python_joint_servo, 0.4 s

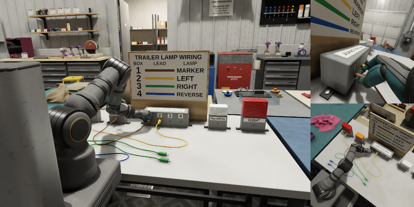R joints 20 59 36 89 68 -72 -8, 627 -86 40, 61 -20 -77, -1 -97 25, 2, tips 12 30 104, 13 51 105, 6 38 53. Torso joints 513. Base. Camera -447 -358 463, 94 20 -29, 21 -98 -3
arm.servo_j([0.348, 1.027, 0.622, 1.559, 1.184, -1.251, -0.137])
arm.gripper.move(0.002)
arm.move_thumb(0.012, 0.030, 0.104)
arm.move_index(0.013, 0.051, 0.105)
arm.move_middle(0.006, 0.038, 0.053)
torso.move(0.513)
base.move(0.000, 0.000, 0.000)

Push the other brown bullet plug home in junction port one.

arm.servo_j([0.354, 1.019, 0.621, 1.574, 1.175, -1.243, -0.126])
arm.move_thumb(0.012, 0.029, 0.104)
arm.move_index(0.013, 0.052, 0.105)
